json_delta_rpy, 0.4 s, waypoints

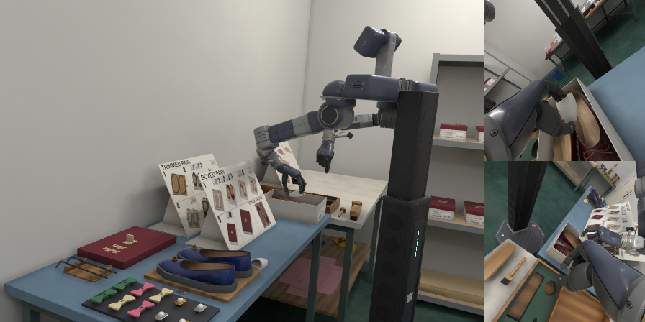R 406 -256 203, 4 -9 -99, -40 91 -10, 4, tips 15 33 125, 16 60 126, 6 43 74, -10 40 66, -22 39 60. L 401 -2 122, -20 -15 -97, 91 35 -24, 44, tips 14 -14 125, 23 -74 125, 6 -72 126, -10 -41 61, -22 -40 55. Base. Camera -727 1454 553, 70 -69 -16, -69 -72 6

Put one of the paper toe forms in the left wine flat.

{"right": {"position": {"x": 0.2, "y": -0.2, "z": -0.1}, "rotation": {"roll": -0.1, "pitch": 0.0, "yaw": 0.0}, "thumb": {"thumb_x": 0.1, "thumb_y": -0.2, "thumb_z": 0.0}, "index": {"index_x": 0.3, "index_y": 0.2, "index_z": 0.0}, "middle": {"middle_x": -0.4, "middle_y": 0.0, "middle_z": -0.6}, "little": {"little_x": 0.2, "little_y": 0.0, "little_z": 0.1}}, "left": {"position": {"x": -2.8, "y": -1.9, "z": -40.1}, "rotation": {"roll": 3.5, "pitch": 0.2, "yaw": -0.8}, "grip": 0.30, "thumb": {"thumb_x": 0.2, "thumb_y": -4.9, "thumb_z": -0.2}, "index": {"index_x": 0.5, "index_y": 2.7, "index_z": 0.4}, "middle": {"middle_x": -0.1, "middle_y": 1.7, "middle_z": -0.5}, "ring": {"ring_x": -0.1, "ring_y": -0.1, "ring_z": 0.0}, "little": {"little_x": 0.3, "little_y": 0.0, "little_z": -0.2}}, "base": {"forward": 0.0, "left": 0.2, "turn_left": 0.0}}
